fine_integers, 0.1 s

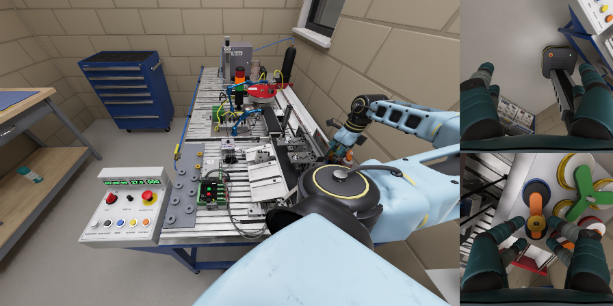R 102 -677 110, 0 0 -100, -23 -97 0, 30, tips 18 -23 131, 19 23 131, -19 23 131, -19 -23 131. L 379 300 304, 0 0 -100, 0 -100 0, 112, tips 19 66 131, 19 -66 131, -19 -66 131, -19 66 131. Base. Head -46 46. Camera 107 -59 571, 49 -50 -72, -72 -70 0
10231,-67699,10970,31201,-3562,-62,3014,1846,-2323,13123,1857,2311,13085,-1857,2297,13075,-1857,-2273,13074,37856,29999,30443,-31405,-1,30,11170,1859,6611,13104,1857,-6610,13103,-1857,-6610,13103,-1857,6613,13102,0,0,0,-7986,8002

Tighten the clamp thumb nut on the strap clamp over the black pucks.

10161,-68684,11011,30964,5451,-25,2189,1846,-1823,13123,1857,1911,13086,-1857,1897,13075,-1857,-1873,13074,37846,30013,30446,-31404,-1,18,11170,1859,6611,13104,1857,-6610,13103,-1857,-6610,13103,-1857,6615,13101,0,2,0,-7988,7998
